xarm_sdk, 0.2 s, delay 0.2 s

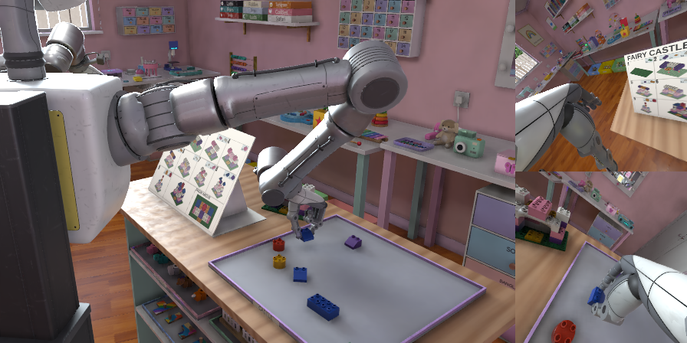R 360 -505 52, 0 0 -100, 55 -84 0, 13, tips 15 31 133, 17 71 135, 7 48 68, -11 46 61. L 552 107 315, 0 0 -100, -100 0 0, 104, tips 9 10 133, 25 -112 135, 6 -113 135, -11 -113 131. Base. Camera -726 -490 634, 93 10 -36, 10 -99 0
right.set_servo_cartesian([360.5, -505.1, 52.2, -179.8, -0.1, 33.4])
right.set_gripper_position(106)
right.move_thumb(15.4, 30.7, 133.4)
right.move_index(17.1, 71.3, 135.1)
right.move_middle(6.8, 48.3, 67.7)
right.move_ring(-10.6, 46.4, 60.6)
left.set_servo_cartesian([552.2, 106.7, 315.0, 179.8, 0.1, -90.0])
left.set_gripper_position(850)
left.move_thumb(8.8, 9.9, 133.1)
left.move_index(24.9, -112.4, 134.9)
left.move_middle(6.5, -112.6, 135.3)
left.move_ring(-11.3, -113.2, 131.3)
base.move(0.0, 0.0, 0.0)

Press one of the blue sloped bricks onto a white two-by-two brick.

right.set_servo_cartesian([376.1, -516.5, 65.9, -179.7, -0.1, 42.9])
right.set_gripper_position(0)
right.move_thumb(20.0, 70.5, 114.8)
right.move_index(24.1, 30.4, 114.2)
right.move_middle(6.8, 48.1, 67.9)
right.move_ring(-10.6, 45.8, 60.7)
left.set_servo_cartesian([551.9, 106.8, 315.2, 179.8, 0.1, -90.0])
